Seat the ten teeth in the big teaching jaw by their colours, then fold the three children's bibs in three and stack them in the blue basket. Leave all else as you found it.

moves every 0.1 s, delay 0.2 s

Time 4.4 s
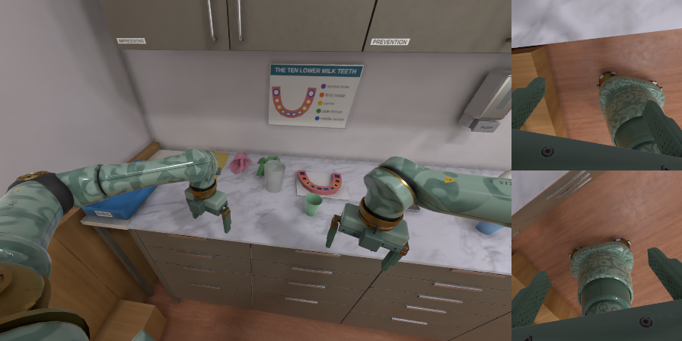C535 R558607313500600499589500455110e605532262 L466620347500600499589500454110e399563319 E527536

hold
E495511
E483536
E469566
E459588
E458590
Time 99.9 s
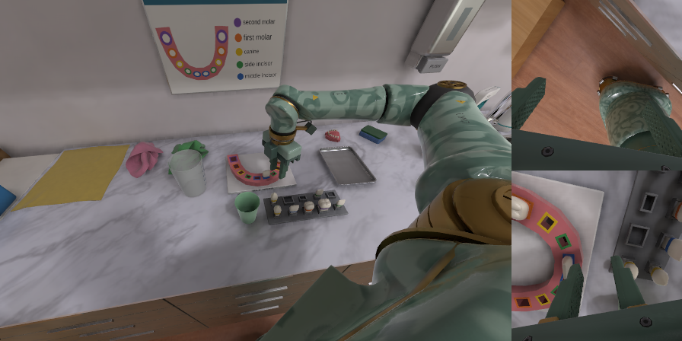C545 R517606352500600500550500414032e587543337 L387617242501600500579500562110e381557170 E462545

R497501479500518500500e497498501
R497503480500518500500e498499501
R498517485500513500500
R499531490499508500500
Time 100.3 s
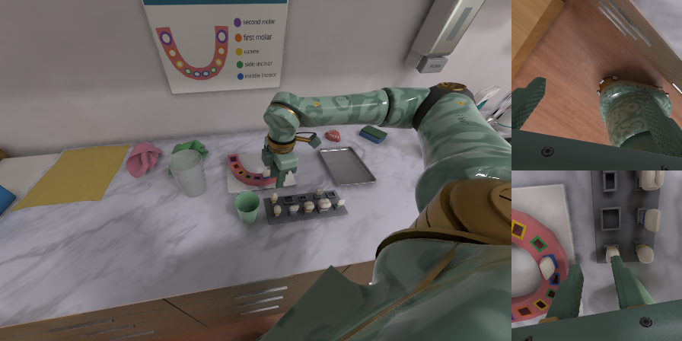C545 R515606344500600501526501403032e587543337 L387617242501600500579500562110e381557170 E462545

R500533496
R500525499
R500513500
hold
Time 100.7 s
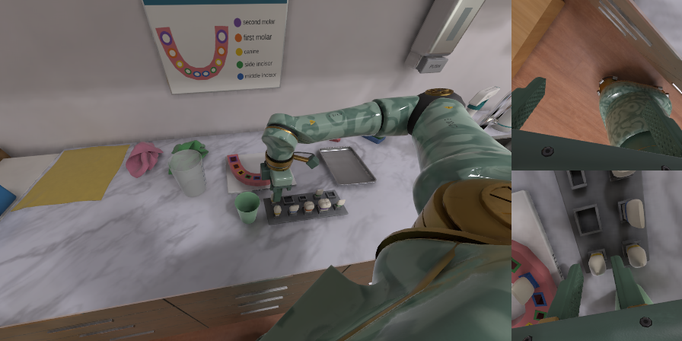C545 R515617340500600500515500401032e585547337 L387617242501600500579500562110e381557170 E462545

hold
hold
hold
R500500500500500500492
hold
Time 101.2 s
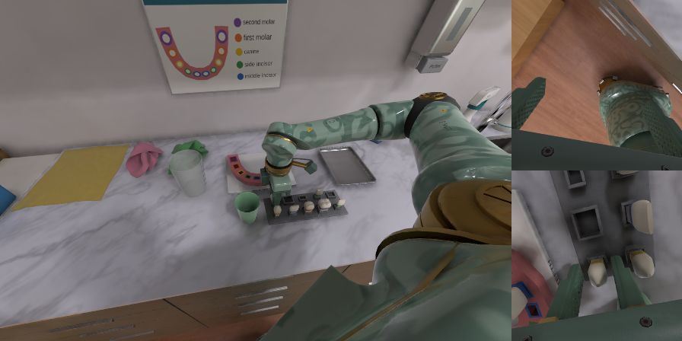C545 R515620340500600500515500401032e585548337 L387617242501600500579500562110e381557170 E462545

R500500499500500500492
hold
R500499499500500500492
hold
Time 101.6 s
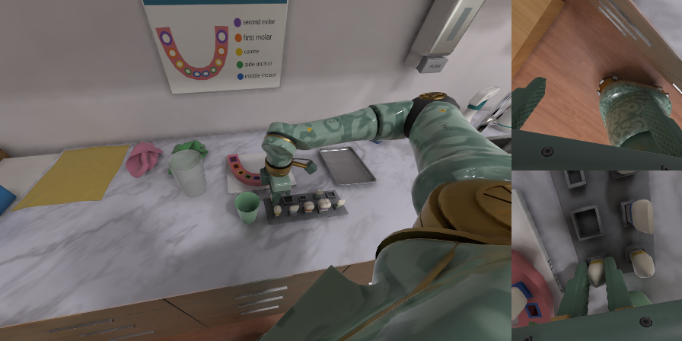C545 R514620340500600500515500401018e585548337 L387617242501600500579500562110e381557170 E462545

R500499500500500500492
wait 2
R501491500
R501480500
R500469499
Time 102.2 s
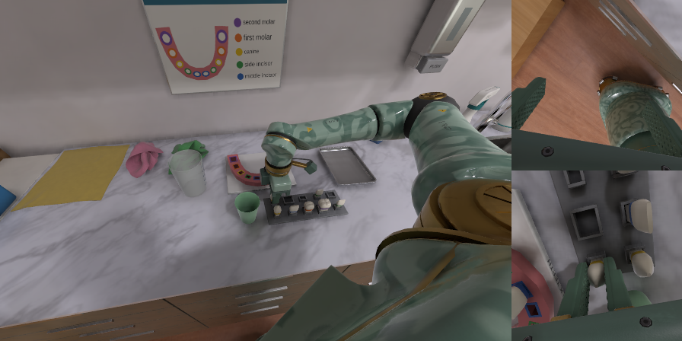C545 R515619340500600500515500401017e585548337 L387617242501600500579500562110e381557170 E462545

R500463500
R501465504500497500500
R502470509500492500500
R503482514500487500500
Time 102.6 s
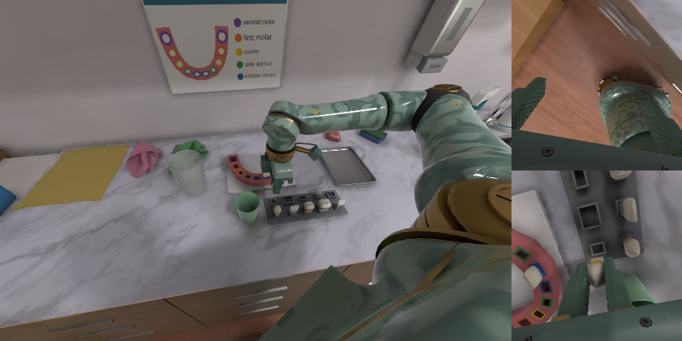C545 R515605341500600500517500401017e587543337 L387617242501600500579500562110e381557170 E462545

R503494517500485500500
R504500518500484500500
R504500519501483500500
R504499519501483500500
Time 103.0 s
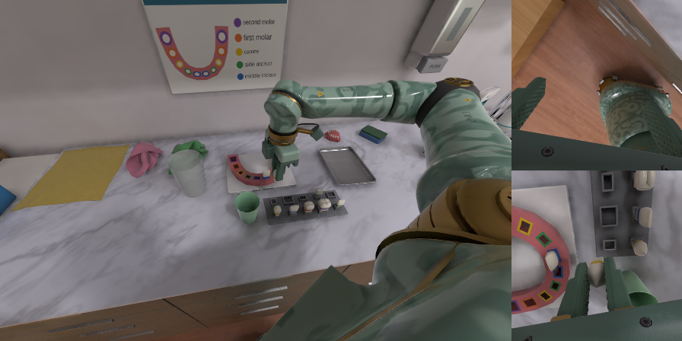C545 R516601348500600500537500407017e588542336 L387617242501600500579500562110e381557170 E462545

R503499519500483499500
R503500519500483499500
R503500519501483500500
R504499519501483500500
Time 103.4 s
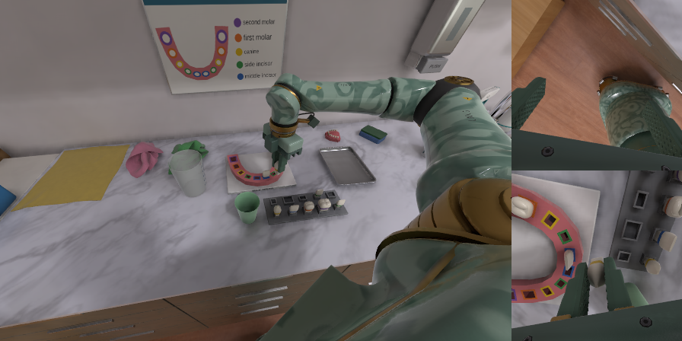C545 R517600355500600499557499418017e587541337 L387617242501600500579500562110e381557170 E462545

R504499519500483500500
R504500519500483500500
R504500519500483500500
R504499518501483500500
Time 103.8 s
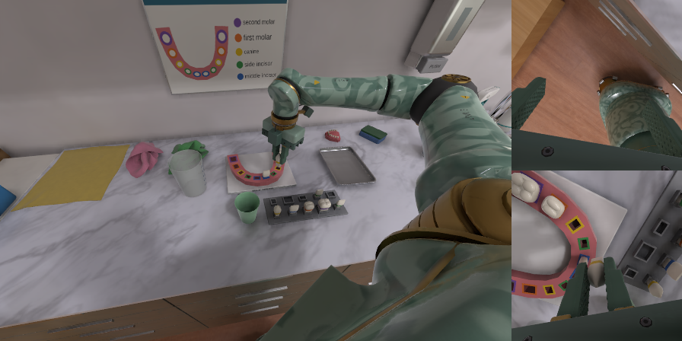C545 R518600364500600500576500435017e586541337 L387617242501600500579500562110e381557170 E462545

R503501518501483500500
R503510516501486500500
R502519512500489500500
R502523506500494500500
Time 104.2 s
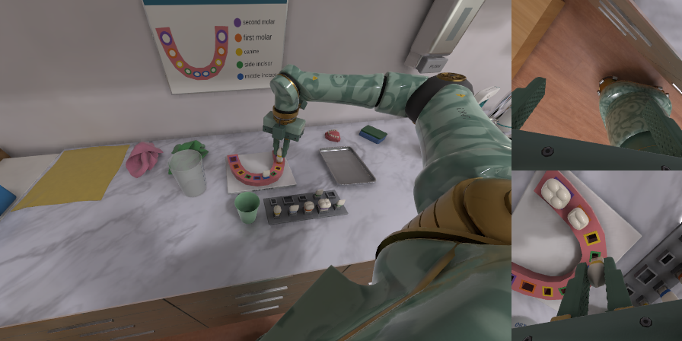C545 R520602372500600500591500458017e584540338 L387617242501600500579500562110e381557170 E462545

R501521502
R500513500
hold
hold
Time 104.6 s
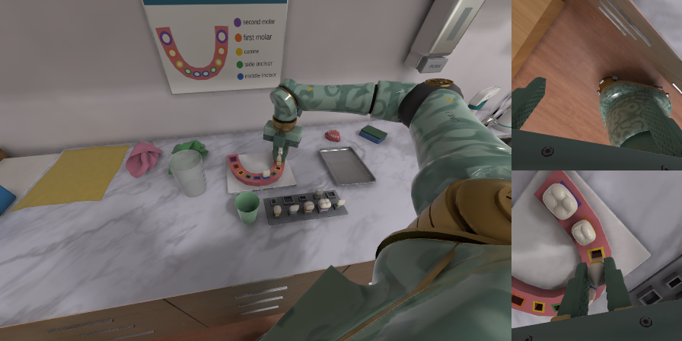C545 R520611374500600500593500462017e583543339 L387617242501600500579500562110e381557170 E462545

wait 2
R499501500500501500500
R498503500500502500500
R498506499500502500500
R500507499
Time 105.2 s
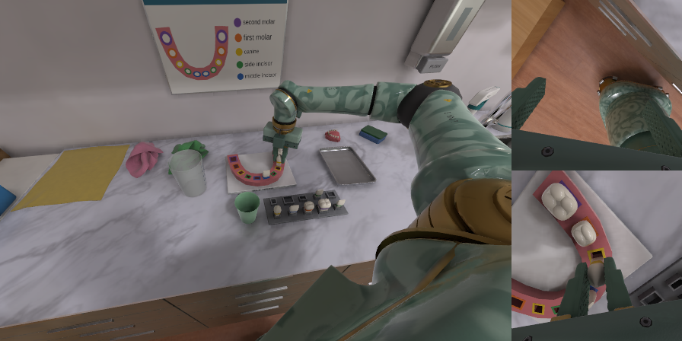C545 R520611374500600500592500462017e582544339 L387617242501600500579500562110e381557170 E462545

R501506500
R501506500
R500506500e498498501
R500505499
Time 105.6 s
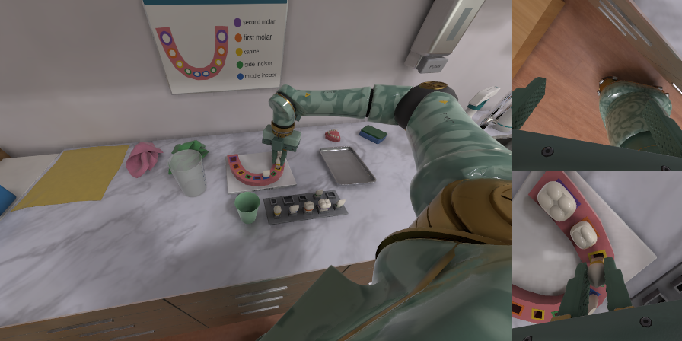C545 R520614374500600500592500460017e582544339 L387617242501600500579500562110e381557170 E462545

R500502499
hold
hold
hold
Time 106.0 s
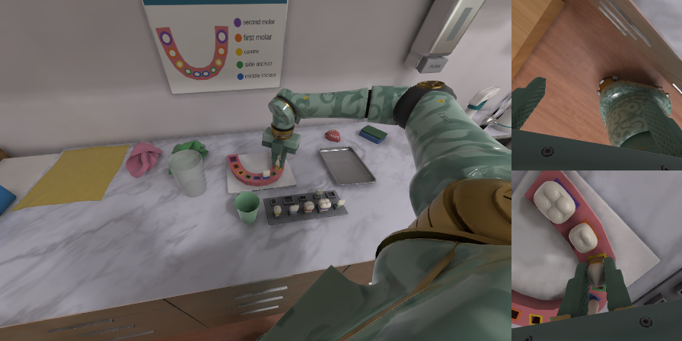C545 R520616374500600500592500460017e581544339 L387617242501600500579500562110e381557170 E462545

hold
R500499499
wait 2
R500502499
R500505499
R500507499
R500507499
R500506499
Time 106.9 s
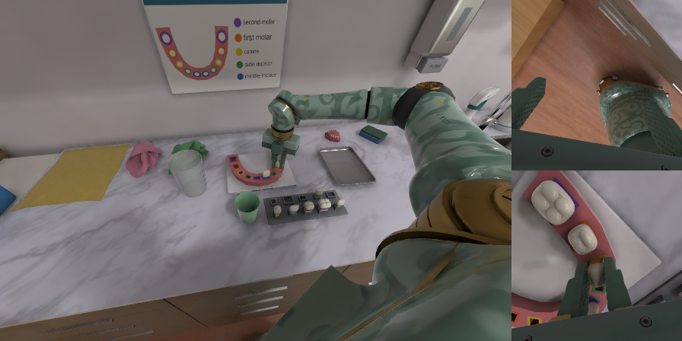C545 R520618374500600500592500460017e581545340 L387617242501600500579500562110e381557170 E462545

R500504499
hold
hold
R500501499500500500510
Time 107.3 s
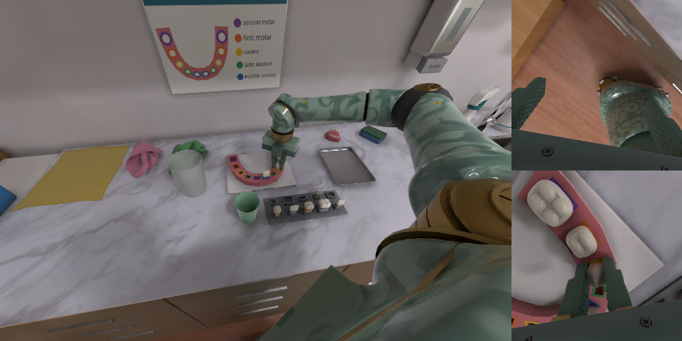C545 R519619374500600500592500460017e581545340 L386617242501600500579500562110e381557171 E462545

R500500499
R500499499
hold
hold
hold
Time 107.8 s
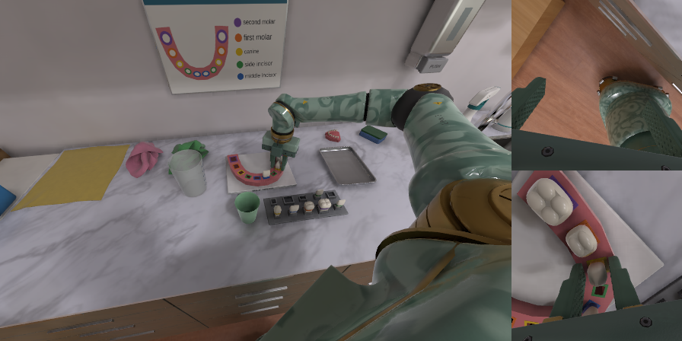C545 R520619374500600500592500460027e581545340 L387617242501600500579500562110e381557170 E462545

hold
hold
hold
R500500501
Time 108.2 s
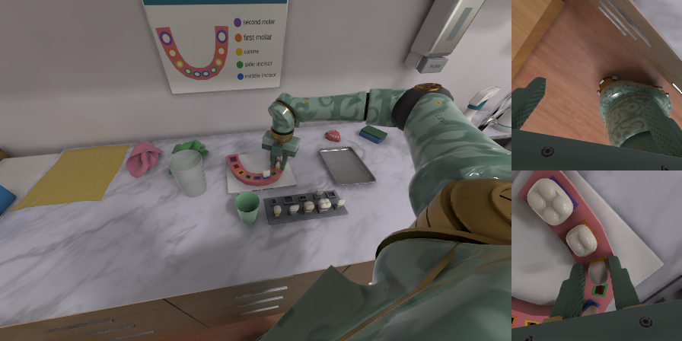C545 R520619374500600500592500460027e581545340 L387617242501600500579500562110e381557170 E462545

hold
hold
hold
R501499499
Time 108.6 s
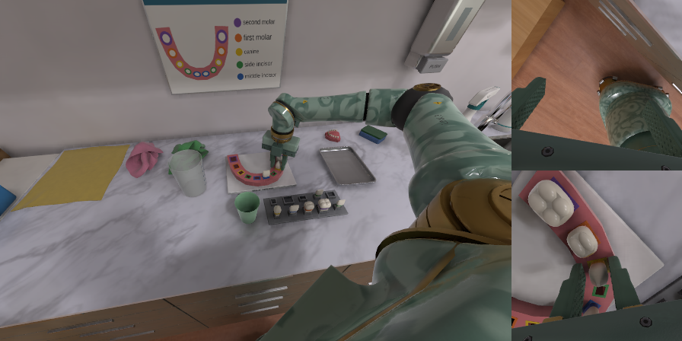C545 R519619374500600500592500460027e581545340 L387617242501600500579500562110e381557170 E462545

hold
R500492500
R500483500
R502474498500502500500
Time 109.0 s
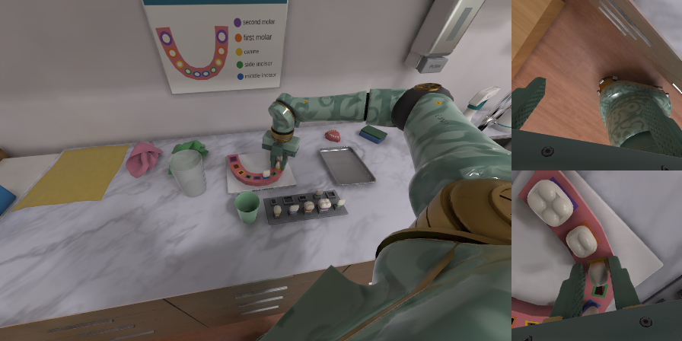C545 R520619374500600500592500460027e581545340 L387617242501600500579500562110e381557170 E462545

R505468495500505500500
R510475490499509500500
R515488485499514500500
R518498483500517500500
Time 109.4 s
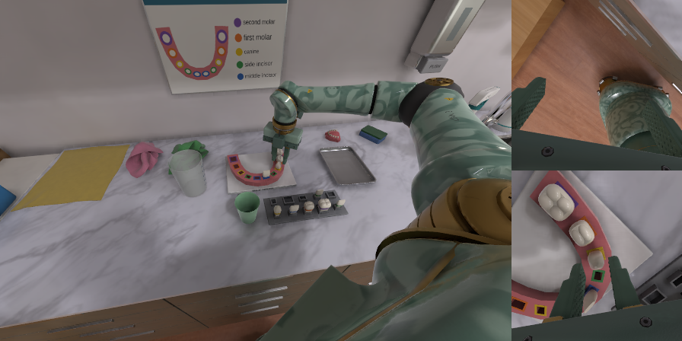C545 R521607373499600501590501456027e585541338 L387617242501600500579500562110e381557170 E462545

R520501482500518500500
R519500482500518500500
R519500482500518500500
R519500482499518500500
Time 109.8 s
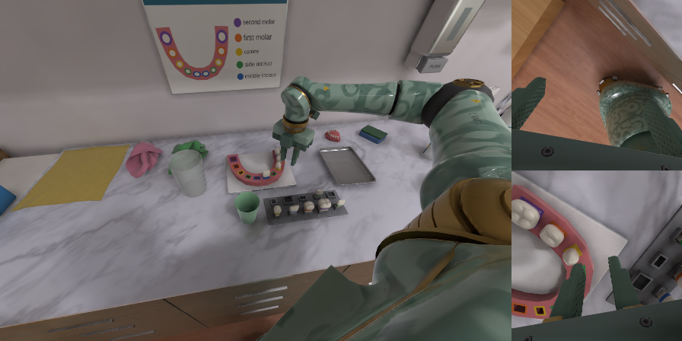C545 R528606367500600500578501438027e592541334 L387617242501600500579500562110e381557170 E462545

R519500483499517500500
R518500483500517500500
R519500482500518500500
R519499482499518500500
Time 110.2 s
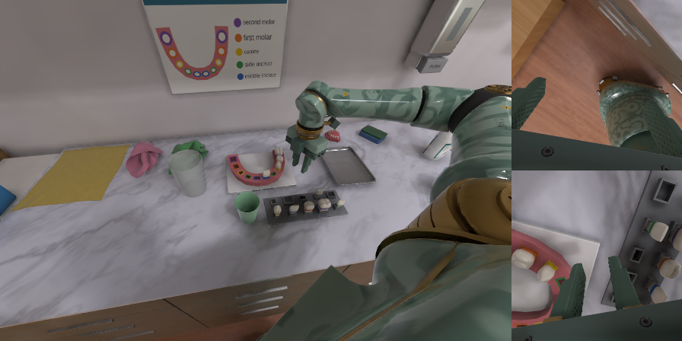C545 R537606358500600500556500417027e603542326 L387617242501600500579500562110e381557170 E462545

R519500482499518500500
R518501483500517500500
R518502483500517500500
R515512486500514500500
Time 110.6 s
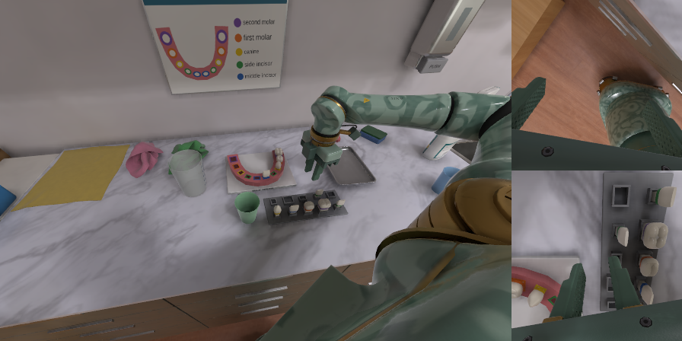C545 R545606351500600500532500405027e610541317 L387617242501600500579500562110e381557170 E462545

R510528491500508500500
R504533496499504500500
R501528499
R500517500500500500500
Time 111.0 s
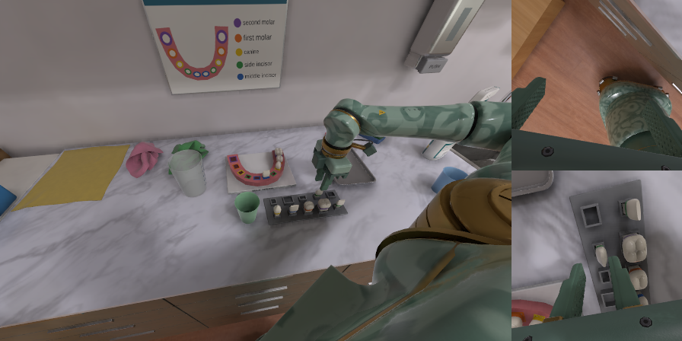C545 R550614346500600500516500401027e613541314 L386617242501600500579500562110e381557171 E462545

hold
hold
R501499500500500500492
hold
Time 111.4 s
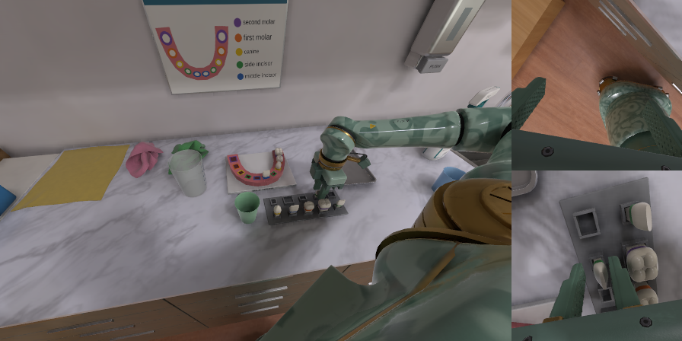C545 R550620346500600500515500401027e612542315 L387617242501600500579500562110e381557170 E462545

R500500499500500500492
hold
R500500499500500500494
hold
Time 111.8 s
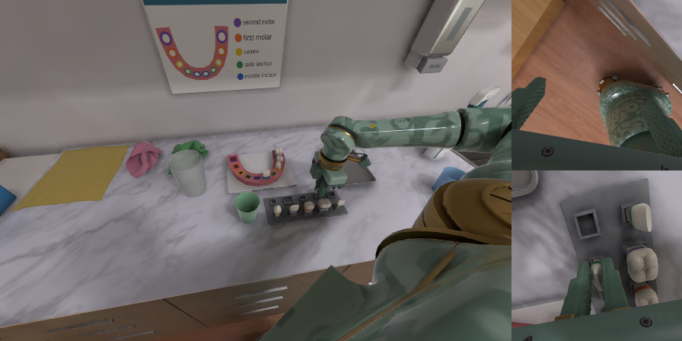C545 R550620346500600500515500401013e612542315 L387617242501600500579500562110e381557170 E462545

R500500500
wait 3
R500490500
R500478500
R500467500
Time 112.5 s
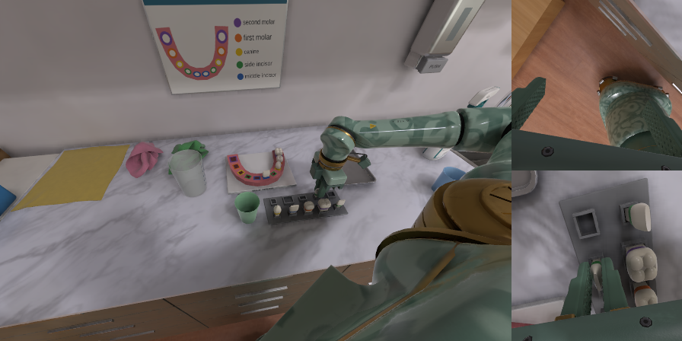C545 R550620346500600500515500401012e612541315 L387617242501600500579500562110e381557170 E462545

R498461500500499500500
R490464505500495500500
R480473512500490500500
R471485519500486499500
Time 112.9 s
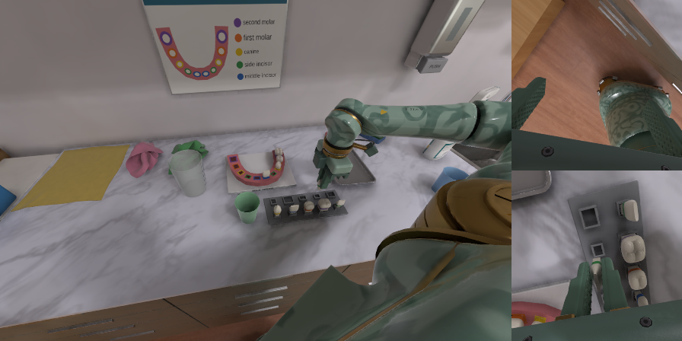C545 R549606346499600500516500401012e613540314 L386617242501600500579500562110e381557170 E462545

R465495522500483499500
R463500523500482500500e468500533
R463500523500482501500
R463498524501482501500
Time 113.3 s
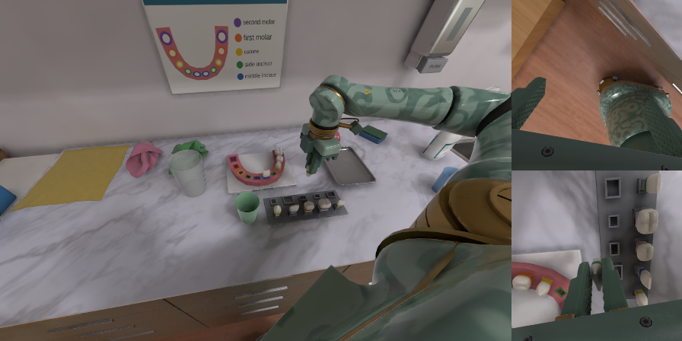C545 R537601354500600500537499407012e601541327 L387617242501600500579500562110e381557170 E462545

R464501522501482500500
R468510519501484500500
R475519515500488500500
R486523508500493501500
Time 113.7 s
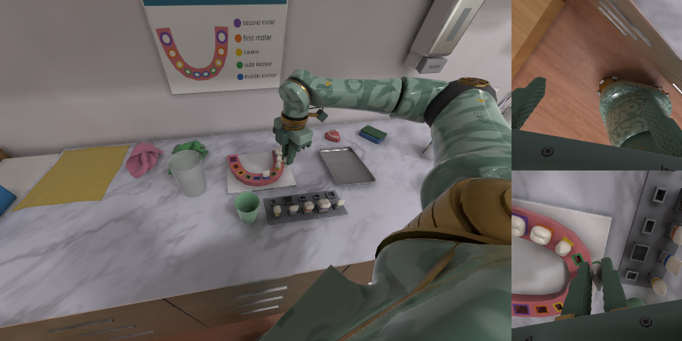C545 R521601364500600500560500420012e586541337 L386617242501600500579500562110e381557170 E462545

R496523502
R501514500
hold
hold
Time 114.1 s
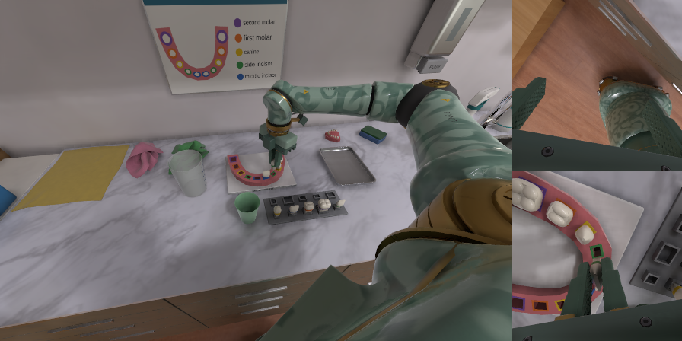C545 R515610367500600500567500426012e582544339 L386617242501600500579500562110e381557170 E462545

hold
R501502500500502500500
R500504500500504500500
R500506500
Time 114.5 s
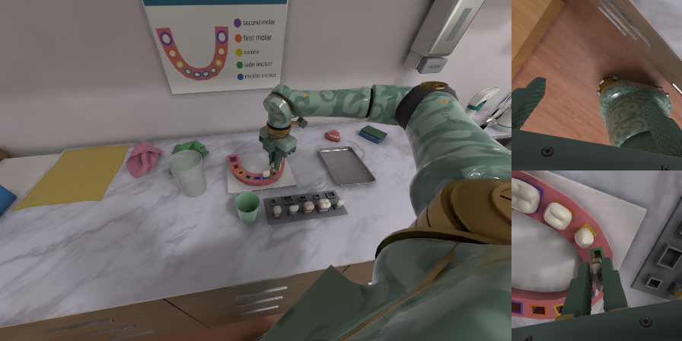C545 R516611367499600500566500425012e582544339 L386617242501600500579500562110e381557171 E462545

R500506500
R501506500
R501506500
R500506499
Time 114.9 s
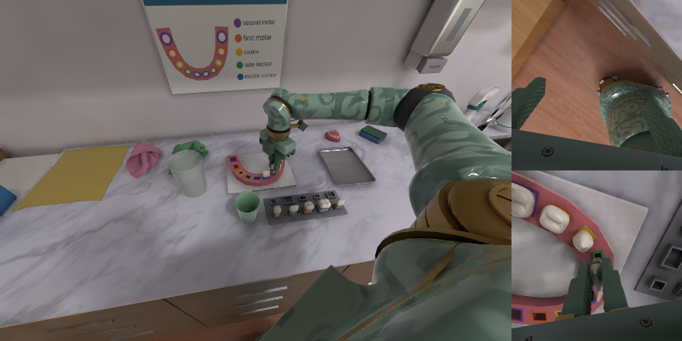C545 R516614367500600500564500423012e581545339 L386617242501600500579500562110e381557170 E462545

R500505499
hold
R500500500500501500500
hold
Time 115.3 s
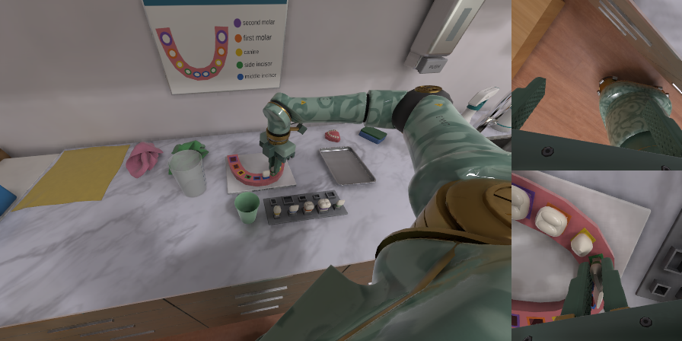C545 R516616367500600500564500424012e581546339 L386617242501600500579500562110e381557170 E462545

hold
R500503500
R500506500
R500507500
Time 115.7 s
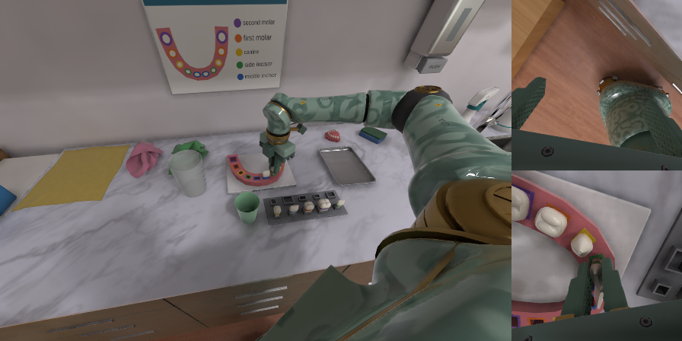C545 R516617368500600500564500423012e581546340 L386617243501600500579500562110e381557171 E462545

R500506500
R500505500
R500504500
R500504500
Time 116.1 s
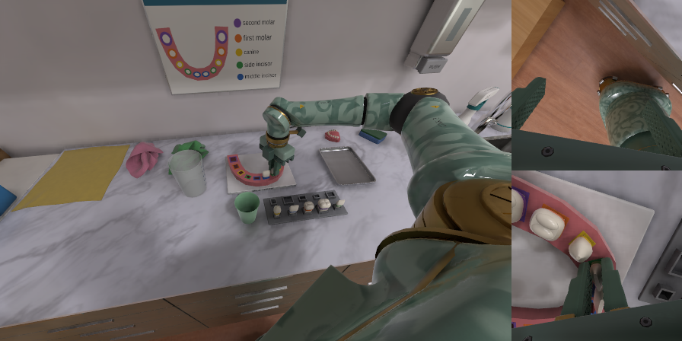C545 R516619368500600500564500423012e581547340 L386617243501600500579500562110e381557171 E462545

hold
hold
R500502500500500500510
R500500500
R500498500
